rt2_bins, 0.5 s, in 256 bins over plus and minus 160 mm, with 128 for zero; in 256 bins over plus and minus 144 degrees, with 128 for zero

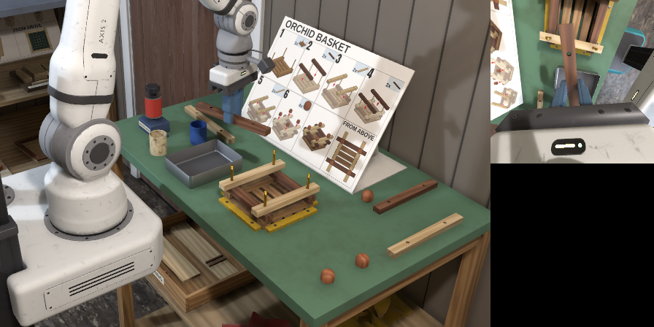R 428 52 166, -1 0 -100, -95 -30 1, 19. Base. Camera -320 -975 828, 52 68 -53, 81 -59 3

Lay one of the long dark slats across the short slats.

0 173 47 99 128 128 116 254 128 128 128
